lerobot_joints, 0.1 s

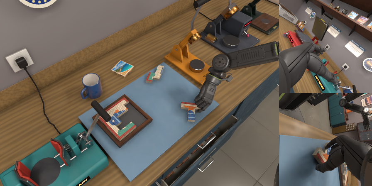R joints 67 96 -99 102 140 -52 -139, 352 -411 899, 43 10 -90, -23 97 0, 37, tips 13 4 105, 13 72 105, 6 36 62, -8 34 56, -18 33 50. L joints -4 16 24 143 50 -54 72, 457 240 1162, 60 -80 -3, -80 -59 -8, 81, tips 13 10 103, 18 -89 104, 3 -89 105, -11 -90 102, -24 -88 86. Torso joints 764. Base. Camera 375 203 1700, 23 -57 -79, -93 -37 -1
{"right_j1.pos": 66.6, "right_j2.pos": 96.4, "right_j3.pos": -99.5, "right_j4.pos": 101.8, "right_j5.pos": 139.9, "right_j6.pos": -51.8, "right_j7.pos": -139.2, "right_grip.pos": 46, "right_thumb_x.pos": 12.8, "right_thumb_y.pos": 4.4, "right_thumb_z.pos": 104.6, "right_index_x.pos": 12.7, "right_index_y.pos": 71.7, "right_index_z.pos": 105.3, "right_middle_x.pos": 5.6, "right_middle_y.pos": 36.2, "right_middle_z.pos": 61.9, "right_ring_x.pos": -8.2, "right_ring_y.pos": 33.5, "right_ring_z.pos": 55.5, "right_little_x.pos": -17.8, "right_little_y.pos": 33.1, "right_little_z.pos": 50.1, "left_j1.pos": -3.8, "left_j2.pos": 16.2, "left_j3.pos": 24.1, "left_j4.pos": 142.9, "left_j5.pos": 50.1, "left_j6.pos": -53.7, "left_j7.pos": 72.1, "left_grip.pos": 100, "left_thumb_x.pos": 12.6, "left_thumb_y.pos": 10.3, "left_thumb_z.pos": 103.3, "left_index_x.pos": 17.8, "left_index_y.pos": -89.0, "left_index_z.pos": 104.3, "left_middle_x.pos": 3.3, "left_middle_y.pos": -89.5, "left_middle_z.pos": 105.3, "left_ring_x.pos": -10.6, "left_ring_y.pos": -90.1, "left_ring_z.pos": 102.1, "left_little_x.pos": -23.6, "left_little_y.pos": -87.9, "left_little_z.pos": 85.7, "t1.pos": 764.3, "forward.pos": 0.0, "left.pos": 0.0, "turn_left.pos": 0.0}

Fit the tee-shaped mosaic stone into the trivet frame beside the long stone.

{"right_j1.pos": 66.0, "right_j2.pos": 95.5, "right_j3.pos": -100.3, "right_j4.pos": 101.2, "right_j5.pos": 140.5, "right_j6.pos": -50.6, "right_j7.pos": -140.4, "right_grip.pos": 39, "right_thumb_x.pos": 12.8, "right_thumb_y.pos": 7.2, "right_thumb_z.pos": 104.6, "right_index_x.pos": 12.7, "right_index_y.pos": 66.8, "right_index_z.pos": 105.3, "right_middle_x.pos": 5.6, "right_middle_y.pos": 36.2, "right_middle_z.pos": 62.0, "right_ring_x.pos": -8.3, "right_ring_y.pos": 33.6, "right_ring_z.pos": 55.0, "right_little_x.pos": -17.3, "right_little_y.pos": 32.2, "right_little_z.pos": 49.4, "left_j1.pos": -3.8, "left_j2.pos": 16.2, "left_j3.pos": 24.2, "left_j4.pos": 142.9, "left_j5.pos": 50.1, "left_j6.pos": -53.7, "left_j7.pos": 72.1, "left_grip.pos": 100, "left_thumb_x.pos": 12.6, "left_thumb_y.pos": 10.3, "left_thumb_z.pos": 103.3, "left_index_x.pos": 17.8, "left_index_y.pos": -89.0, "left_index_z.pos": 104.3, "left_middle_x.pos": 3.3, "left_middle_y.pos": -89.5, "left_middle_z.pos": 105.3, "left_ring_x.pos": -10.6, "left_ring_y.pos": -90.1, "left_ring_z.pos": 102.1, "left_little_x.pos": -23.6, "left_little_y.pos": -87.9, "left_little_z.pos": 85.7, "t1.pos": 764.4, "forward.pos": 0.0, "left.pos": -0.1, "turn_left.pos": 0.0}
